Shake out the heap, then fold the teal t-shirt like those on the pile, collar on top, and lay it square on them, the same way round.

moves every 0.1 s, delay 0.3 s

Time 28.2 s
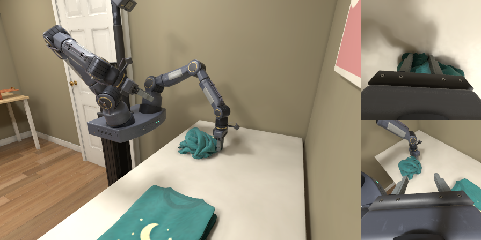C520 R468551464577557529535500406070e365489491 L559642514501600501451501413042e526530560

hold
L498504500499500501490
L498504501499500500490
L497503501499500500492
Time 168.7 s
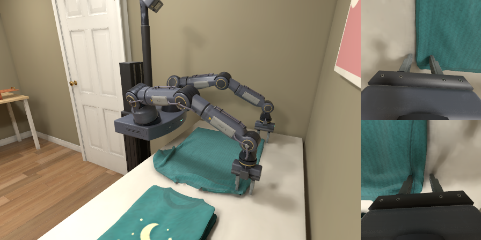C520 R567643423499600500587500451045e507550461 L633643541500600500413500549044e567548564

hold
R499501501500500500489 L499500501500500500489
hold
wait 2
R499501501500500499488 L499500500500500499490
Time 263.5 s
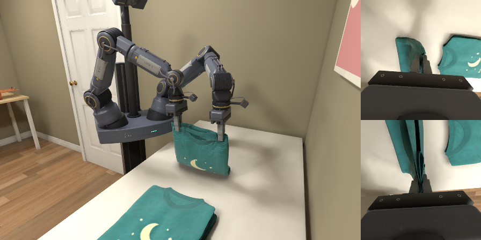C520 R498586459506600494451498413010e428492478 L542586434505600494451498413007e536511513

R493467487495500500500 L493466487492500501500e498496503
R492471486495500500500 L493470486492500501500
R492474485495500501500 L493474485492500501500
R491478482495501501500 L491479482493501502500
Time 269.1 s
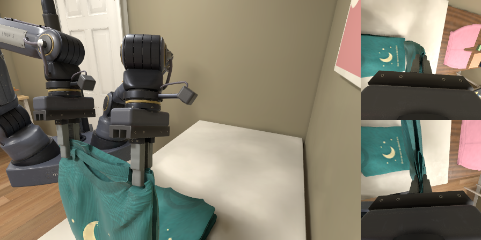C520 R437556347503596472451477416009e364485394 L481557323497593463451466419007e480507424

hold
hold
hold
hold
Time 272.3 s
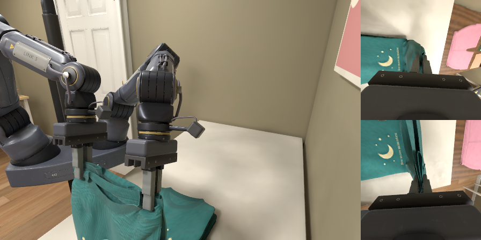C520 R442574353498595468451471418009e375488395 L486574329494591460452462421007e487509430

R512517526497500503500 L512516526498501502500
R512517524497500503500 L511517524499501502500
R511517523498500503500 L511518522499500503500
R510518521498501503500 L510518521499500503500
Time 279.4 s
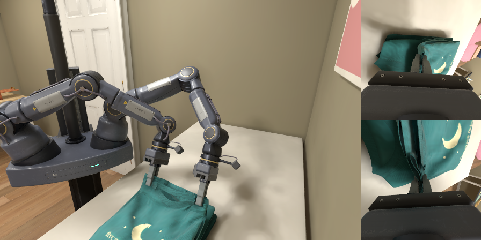C520 R471620404474585454458447426009e419530427 L515620379473583451459444428006e510532472

R494499491 L494499492 B495508500
R493499490 L494499490 B493510500
R492499489 L492499489 B492512500
R492499489 L492499489 B492512500
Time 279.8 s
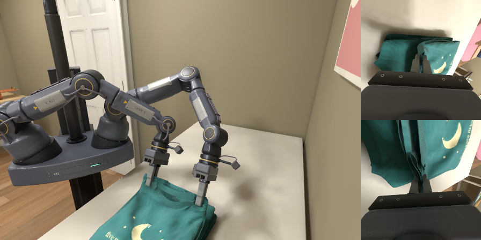C520 R471620404474585454458447426009e420528428 L515621379473583451459444428006e512532473

R491499487 L491498487 B492513500
R491499486 L491499486 B491513500
R491499486 L491499486 B491513500
R491499487 L492499488 B491513500
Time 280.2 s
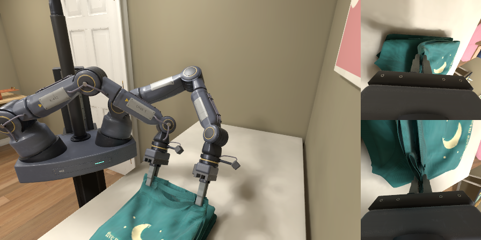C520 R471620404474585453458447426009e421525430 L515621380473583451459444428006e515532474

R491499487 L492498487 B492512500
R492499488 L492499488 B492512499
R492499490 L492499489e502507493 B492511500
R493499491 L493499491e501505494 B493509500
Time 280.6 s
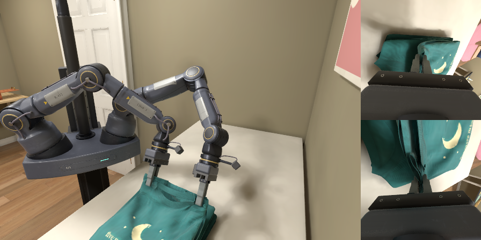C520 R471620404475585454458447426009e423523432 L515621380473583451459444428006e517532474

R494499493 L495498493 B495507500
R495499494 L495498494 B496506500
R497499496 L496499496 B497504500
R498499499 L498499499
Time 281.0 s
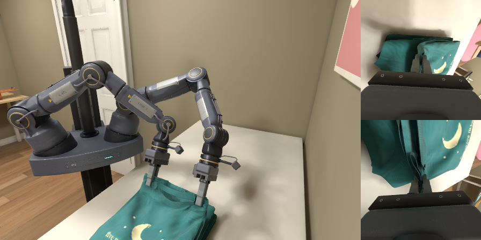C520 R471620404474585454458447426009e424521435 L515621380473583451459444428006e520533475

R498499500
hold
hold
hold
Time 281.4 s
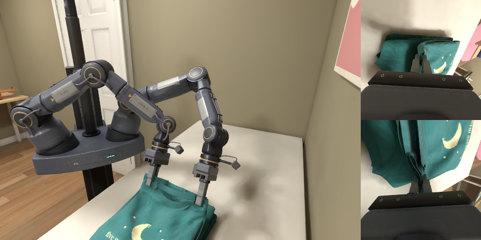C520 R471620404474585454458447426009e425521436 L515620380473583451459444428006e520533475

R501504504499500501500 L501504504499500501500
R503509507498500501500 L502509507497500501500
R504512509497500502500 L504511509497500502500
R503510508497500502500 L504509508497500502500
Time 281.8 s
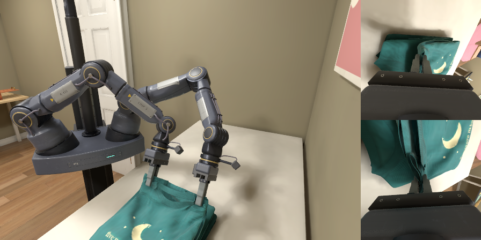C520 R471620404474585454458447426009e425521436 L515620379473583451459444428006e520533475

R502509507497500501500 L503509507497500501500
R502508507497500501500 L502509506497500501500
R502508507 L502507506497500501500
R502508506498500501500 L502507506498500501500
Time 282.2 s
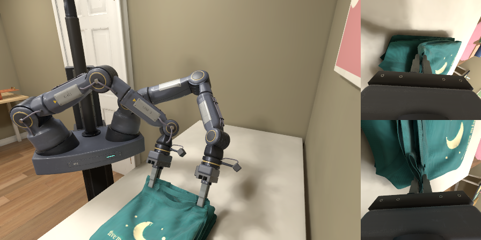C520 R473625407472582451460443428009e428527439 L517625382471581449461441430006e522538479

R502507506 L502506506499500501500
R502506506498500501500 L501506506499500501500
R501505505 L501506505
R501505504 L501505505498500500500
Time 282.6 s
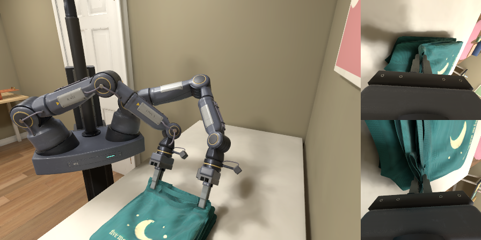C520 R474629409471580448460441430009e430532442 L518628385469578446462438432007e524542483

R500503503500500500500 L501502503499500500500
L500501502
hold
R499501502
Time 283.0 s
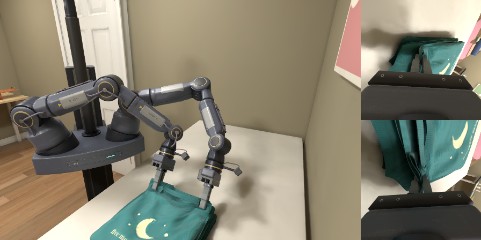C520 R475631411470579446461438432010e432536444 L519631387468576444462435434007e525546486

hold
R499501502501500499509 L499500501500500499510
hold
R499500502501500500510
R500500502501500500509 L500499501501500500500
R500499501501500499510 L500499501501500500509
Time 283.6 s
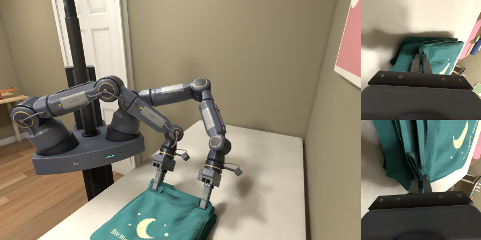C520 R475631411470578446461438432010e432536444 L519631387468576443463435434007e525546486

R499498501 L499498501
R499498502 L500500503501500499500
R500499504501499499500 L500500504
R501499505502500499500 L501500505502500499500
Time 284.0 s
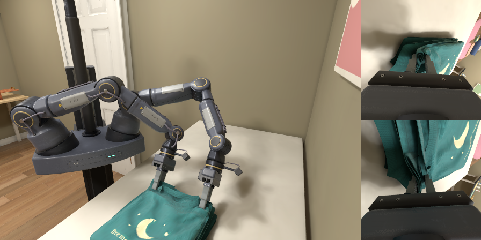C520 R476631412470579446461439431021e432536444 L519631387468576444463435433025e525546486

R503499507503500499500 L503500508502500499500
R504500508503500499500 L504500510502500499500
R505500511502500498500 L505500512502500499500
R506500514502500498500 L506500514502500498500
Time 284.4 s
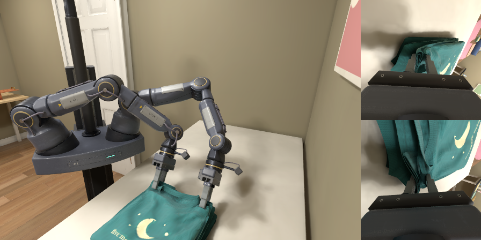C520 R476631413471580448461440430028e431535444 L520631388469577445462437433025e524545486

R507499516503500498500 L507500516502500498500
R507499516503500499500 L508499517502500499500
R508500517502500499500 L509500518502500499500
R508500518502500498500 L509500517
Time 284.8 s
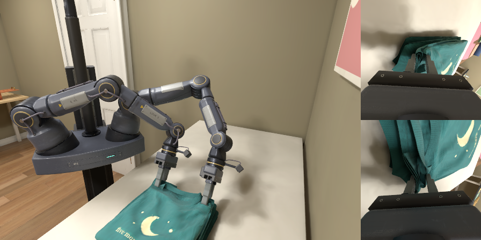C520 R479631417473582451459443428028e432536445 L522631392470579447461439431025e524543488

R505500512 L505500512501501499500
R501499505
hold
hold
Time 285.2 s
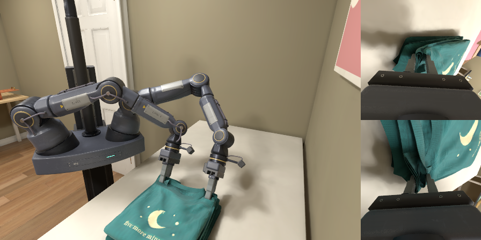C520 R483631425474585454458447426028e432539447 L527631400471581449460441430025e523541493

hold
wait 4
R499495501500500500503 L499495501500499500503
R500491502500500500506 L499491502500499500506e499498505
R501489503 L500489503
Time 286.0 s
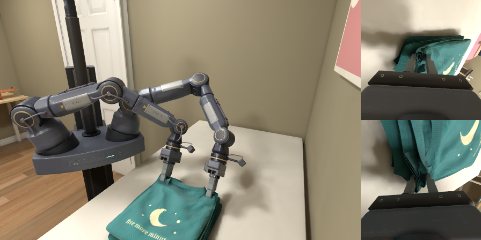C520 R483631425475585454458447426028e432539447 L527631401471581449460442430026e523541493

R501491504 L501491504
R503492508501500500500 L504492508501500500500
R505494513502500499500 L506494513502500499500
R508496517503500499500 L508495517503500498500
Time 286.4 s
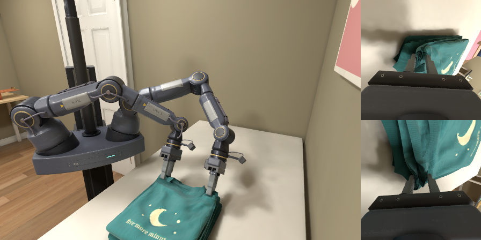C520 R484628426475585454458447426034e432537447 L527629402472581449460442429030e523540495

R509496520503500499500 L509495520503500498500
R508495518503500498500 L508494518503500499500
R505493514503500498500 L506492514503500499500
R503487509505500497500 L504487509506501499500
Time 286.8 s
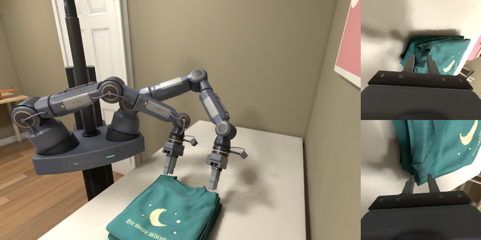C520 R487626432475587457458450424034e432538449 L531626407473583452459445427032e522537497

R501481505507500496500 L500481506509501499500
R500473502508500495500 L499472503511501499500
R500470502508500495500 L498469503510501499500
R500478502505500497500 L498478502507501499500
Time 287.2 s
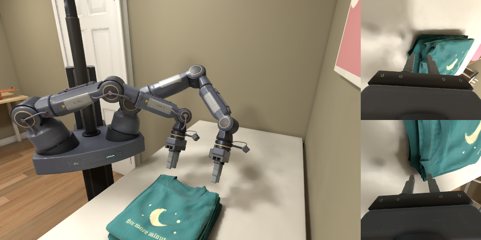C520 R490622437478590462456456422034e432538450 L534622412474587458458450424032e520532499

R499491501
hold
hold
R501514508502500499487 L503513509501500497488e503507504
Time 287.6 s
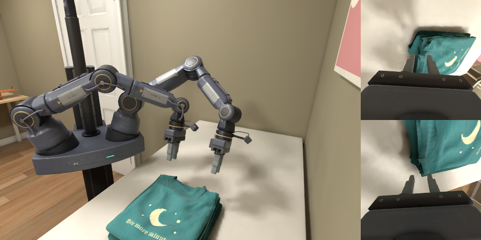C520 R490613438483594470454466418034e428527445 L533613413475592469457461419032e516522493

R504528515503500498475 L508527517502500494477
R505534515503500498500 L509533519503500493500
R504530511503501498474 L506530513503500493479
R501530506 L502529507502500495500
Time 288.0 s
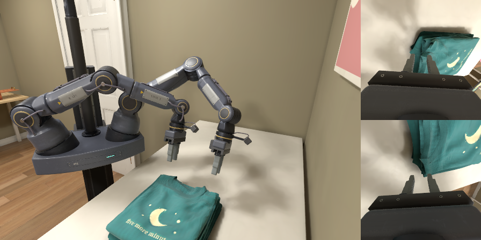C520 R491617440484595472454468417034e429528445 L534617416477593470455463419032e517523494

R499531502501500499483 L500530503502500497500
R499530500 L499530501
R499526500501500499495 L499526500501500499495
R499521501 L499521501
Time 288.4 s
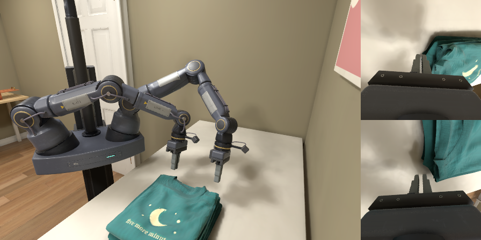C520 R493632443485596475453471417003e432539447 L537632420485595474453470417005e519528492

R498515500 L499514501501500499500e504511497
R498507499 L498506500e503508497
R498502498 L498501498e501503499
R497499497 L497499497e501502496
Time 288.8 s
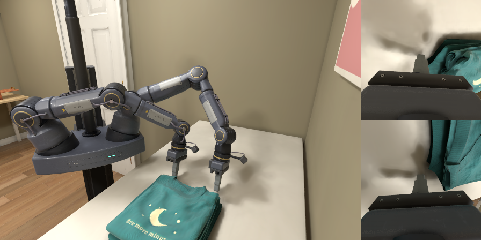C520 R493641443486596476453472416000e434545447 L537641420486596475452471417000e521534489

R496499496 L496499496e501502495
R495499495 L495498493e500500495
R495499493 L495498492e500500494
R494498492 L493499491e501502493
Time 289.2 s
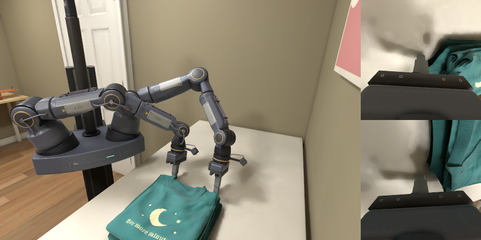C520 R492642442486596476452472416000e434545446 L536642419486596475452471417000e522534488

R493498491 L492499490e501502492
R493499490 L491499487e501503490
R493500489 L491499486e500502489
R492499488 L491499485e500502488
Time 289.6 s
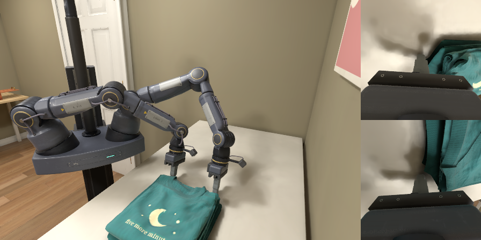C520 R490642439486596476452472416000e433543445 L535642416486596475452472417000e522534486

R491499487 L490499485e500502488
R491499486 L489498484e500502487
R491499487 L490499485e500502487
R494499492 L493499490e500502492
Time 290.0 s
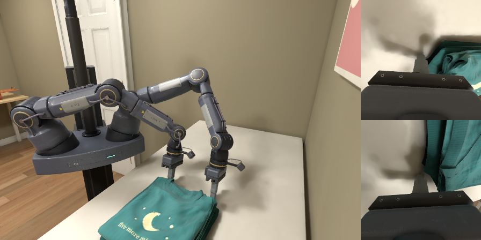C520 R487642434486596476452472416000e432539441 L531642409486596475452472417000e521534480

R497499497 Le500502497
hold
hold
hold
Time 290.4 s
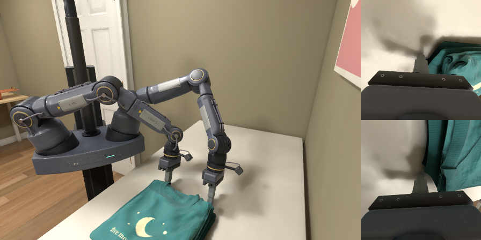C520 R485642430486596476452472416000e432537439 L528642405486596475452472417000e521535477

R502492507501500499510 L503492508501499499510
R506485512501500499507 L506484514502499499507
R506478513501499499500 L506477514
R503473509501499499525 L504473510502500500519
R500464504502500499500 L502465505503500501500e493482508
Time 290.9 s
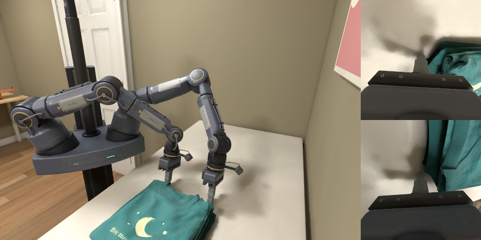C520 R486640431487596477452473416000e431535439 L530640406487596476453473416000e520532479

R498458500503500499535 L500457501504501502540e492482505
R498453498503500498500 L500453500505501504540e492482503
R497452497503500498540 L500452499505501504537e491483500
R495456495503500499538 L499457499504500504500
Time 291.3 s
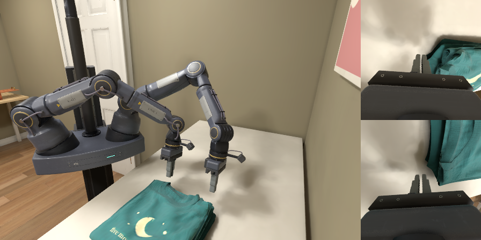C520 R488630435488597478453475415004e429530440 L531630410486597479453475415004e518526482

R492461491503500500535 L497461497504500504519
R490463485503500501500 L496464495504501504500
R487465480502501501534 L495467493504501503511
R484466475502501500500 L494469491504501503500
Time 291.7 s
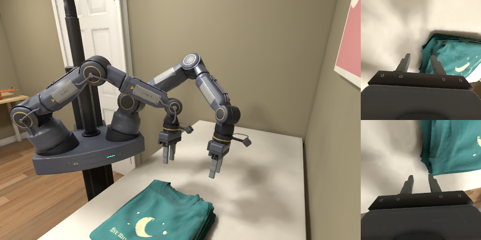C520 R487611433491598483452480414044e423517436 L532611410481597485453478414056e514518482

R481468472502500500540 L492470489504501504511
R478471467502500500540 L491473488505501504500
R476473462502500500540 L490476486505501503510
R474476458503500500540 L488479484504500503500
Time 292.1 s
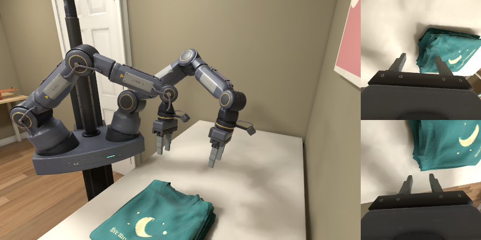C520 R481594424490599487452484414044e413505427 L530595406475597492453481414084e511514477

R474480459503500501528 L488482485503500503500
R482487473 L492489491502500502500
hold
hold
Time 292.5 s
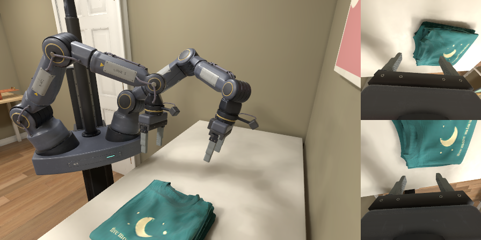C520 R471584407490599491452487413084e402498418 L526586400471596498454484413099e510514470

hold
hold
hold
hold
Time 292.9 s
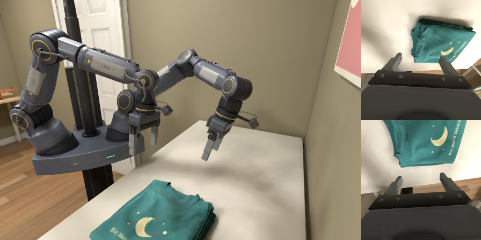C520 R468582403489599492452488413100e401498416 L525584398469595500454485413099e510514469

L499499500
hold
hold
hold
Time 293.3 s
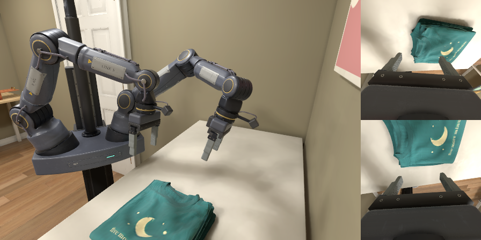C520 R468582403489599492452487413100e401498417 L525584398469595500454485413099e510514469

hold
hold
hold
hold
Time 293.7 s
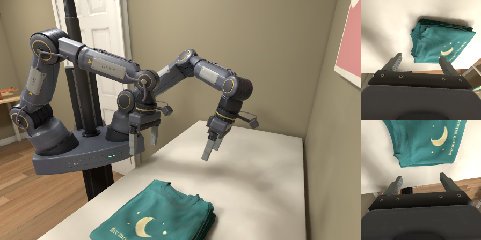C520 R469582403489599492452487413100e401498416 L525584398469595500454485413099e510514469

hold
hold
hold
hold
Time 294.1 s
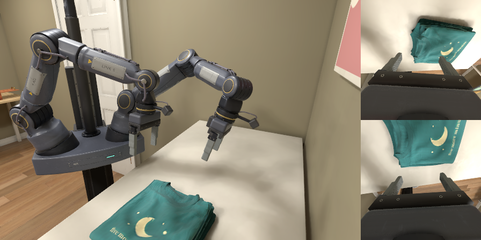C520 R469582403489599492452487413100e401498417 L525584398469595500454485413099e510514469

done
